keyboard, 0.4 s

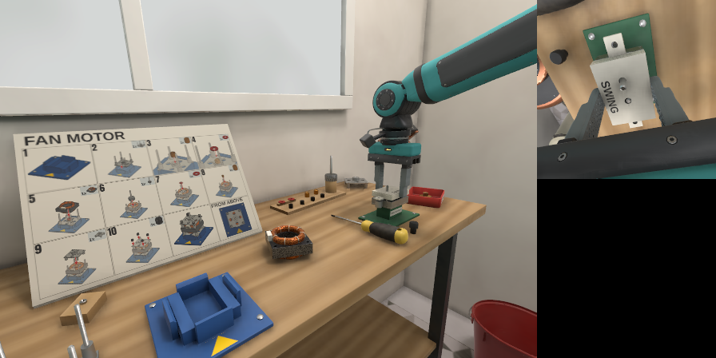R 309 184 612, 0 100 0, -56 0 83, 53. Camera 262, -1 22 97, 100 5 0

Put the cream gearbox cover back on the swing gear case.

> f3 z17
